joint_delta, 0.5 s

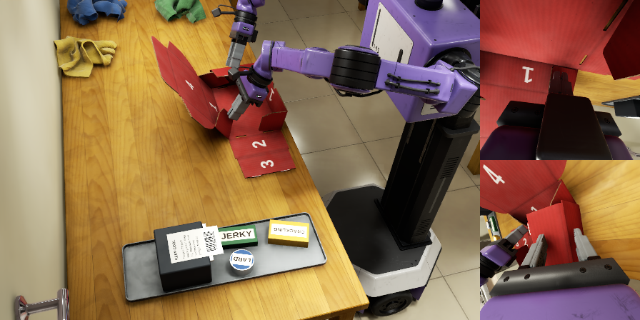R joints 83 81 92 121 -70 -57 -121, 500 -234 92, 39 48 -79, 0 -86 -52, 54. L joints 112 2 59 94 -83 -72 -61, 538 -51 54, 52 2 -85, -5 100 -1, 3. Torso joints 712. Base. Camera 773 1020 1028, -16 -67 -73, -97 23 0

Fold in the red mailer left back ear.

R499496498497497497504499 L606508513453877382863591 B500500500
